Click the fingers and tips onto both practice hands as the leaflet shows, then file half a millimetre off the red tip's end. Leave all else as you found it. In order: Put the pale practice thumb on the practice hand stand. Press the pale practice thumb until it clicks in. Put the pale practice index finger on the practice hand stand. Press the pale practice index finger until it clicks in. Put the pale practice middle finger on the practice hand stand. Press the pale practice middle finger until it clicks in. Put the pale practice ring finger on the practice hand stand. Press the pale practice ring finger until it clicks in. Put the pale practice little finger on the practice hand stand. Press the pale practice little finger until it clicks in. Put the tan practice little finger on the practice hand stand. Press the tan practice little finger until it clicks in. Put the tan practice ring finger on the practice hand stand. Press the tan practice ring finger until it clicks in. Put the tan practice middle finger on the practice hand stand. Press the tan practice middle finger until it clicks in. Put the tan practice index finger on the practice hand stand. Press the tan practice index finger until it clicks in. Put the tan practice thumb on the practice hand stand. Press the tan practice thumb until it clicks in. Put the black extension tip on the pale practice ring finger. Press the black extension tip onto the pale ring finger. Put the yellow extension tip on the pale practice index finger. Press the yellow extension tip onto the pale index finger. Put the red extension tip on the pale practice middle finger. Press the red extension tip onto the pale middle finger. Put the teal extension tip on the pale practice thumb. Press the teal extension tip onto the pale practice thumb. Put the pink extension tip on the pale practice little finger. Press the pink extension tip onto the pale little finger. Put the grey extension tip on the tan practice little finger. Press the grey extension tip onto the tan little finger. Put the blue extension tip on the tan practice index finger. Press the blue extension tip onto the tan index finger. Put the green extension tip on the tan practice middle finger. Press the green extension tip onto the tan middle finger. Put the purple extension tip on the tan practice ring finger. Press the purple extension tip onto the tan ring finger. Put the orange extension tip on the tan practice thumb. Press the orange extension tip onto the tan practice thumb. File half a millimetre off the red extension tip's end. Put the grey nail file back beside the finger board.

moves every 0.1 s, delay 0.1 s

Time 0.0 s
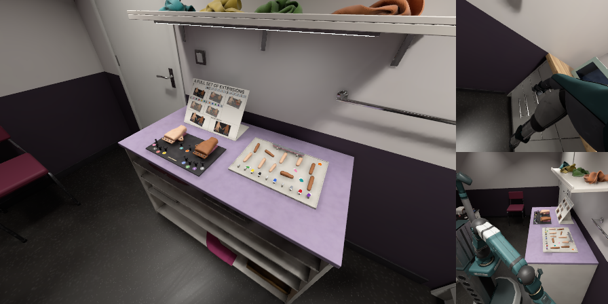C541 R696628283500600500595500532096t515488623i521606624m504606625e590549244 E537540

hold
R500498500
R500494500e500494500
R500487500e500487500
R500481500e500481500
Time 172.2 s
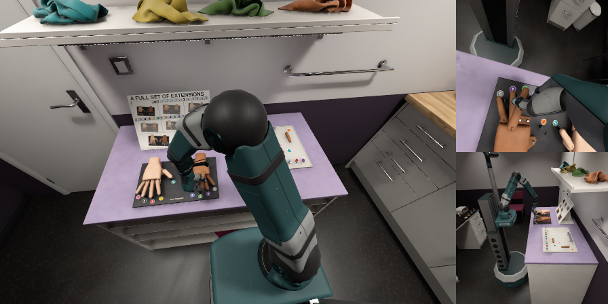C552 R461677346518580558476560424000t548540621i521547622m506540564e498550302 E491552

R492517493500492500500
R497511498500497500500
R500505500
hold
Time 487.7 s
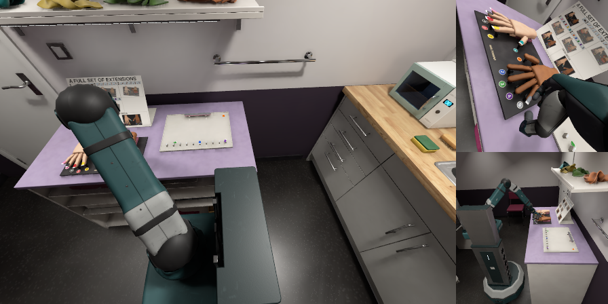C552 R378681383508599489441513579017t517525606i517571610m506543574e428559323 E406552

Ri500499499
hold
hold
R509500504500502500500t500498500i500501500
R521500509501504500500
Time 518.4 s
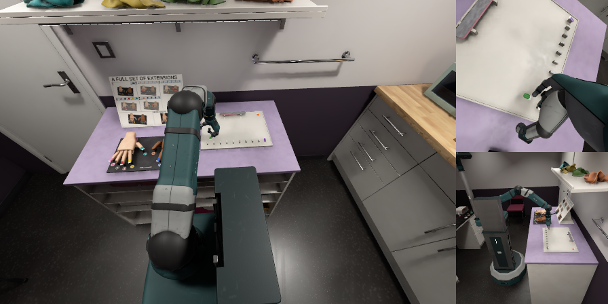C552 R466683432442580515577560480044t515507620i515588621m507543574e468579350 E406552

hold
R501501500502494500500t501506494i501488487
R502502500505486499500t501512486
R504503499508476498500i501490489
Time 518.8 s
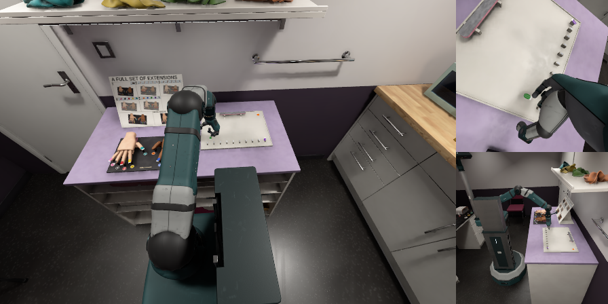C552 R466684432441580513579560487035t516511617i516579614m507543574e469579350 E406552

R505504499510468496500t501508492i501494497
R505504499512463494500t501506498
R504504500513461492500t500503499i501492498m500500499
R503503500513460490500t501500500i500499500m500501500
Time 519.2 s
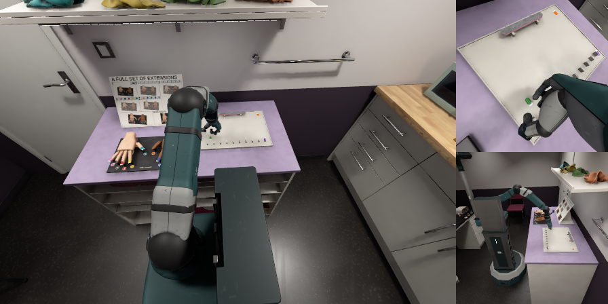C552 R468686431444583497577554535021t516522607i517571608m507543574e470576348 E406552

R503501500513460488500t500500499i500499500
R503501500513461486500t501508498i501493498m500500498
R502501499512461484500t500502500i500502500m499500500
R502501500512462482500m500500501
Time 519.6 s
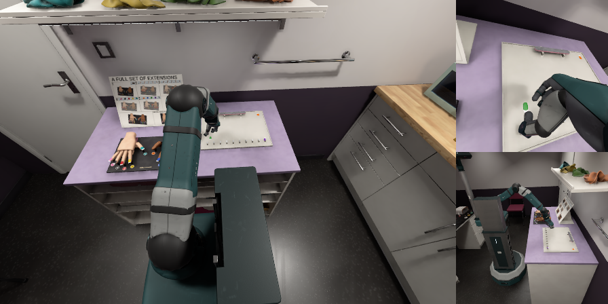C552 R470687430467593486549529582014t517526605i518565606m507544573e470573346 E406552

R502503500512463480500t500497501
R502505499511465479500
R503506499510469480500
R503506499508477484500
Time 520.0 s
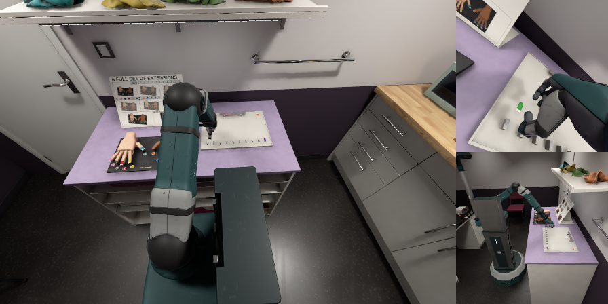C552 R473688431503600494504506600019t517524606i517571607m507544574e469570344 E406552

R503506499505485489500
R501504499502493494500
R500501500501498498500
hold
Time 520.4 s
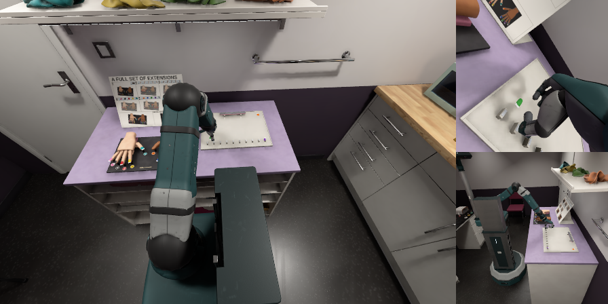C552 R474690431517599503485500599019t517523606i517571607m507544574e469571345 E406552

R500500500500500500500
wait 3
R499503500500502501500
R497507501500503503500
R495511503499505504500
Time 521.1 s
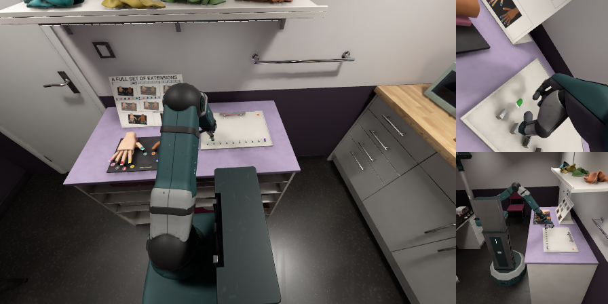C552 R474691431516599503486500599019t517523606i517571607m507544574e469571345 E406552

R494514503499506505500
R495513502500505504500
R497511501500503503500
R498506501
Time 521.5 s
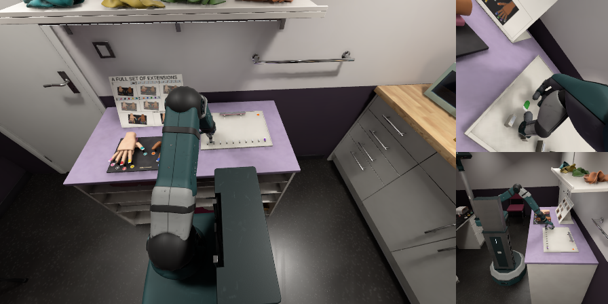C552 R472696432510599501493500600019t517523606i517571607m507544574e469575347 E406552

R499504500
hold
Ri500500501
hold
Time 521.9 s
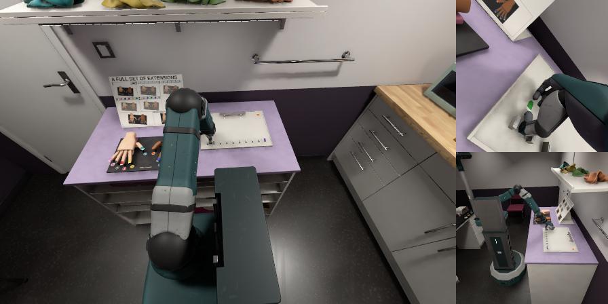C552 R471698432509600501494500600019t517523606i517571607m507544574e469576348 E406552

hold
Rt500505500i500495500
hold
R500500500
Ri500496501
Ri500496501
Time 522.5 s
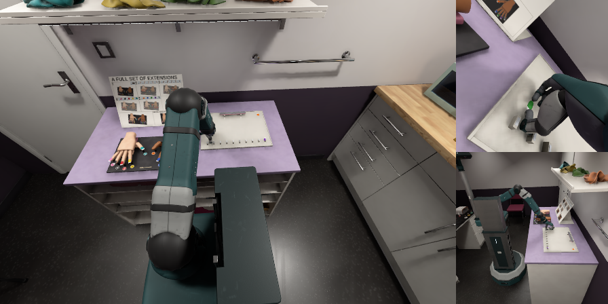C552 R471698432509600501494500600011t517528606i517565607m507544574e468576348 E406552

Rt501502500i501496500
Rt501503500i501495500
Rt500500499i500499500
Ri500499499m500500498
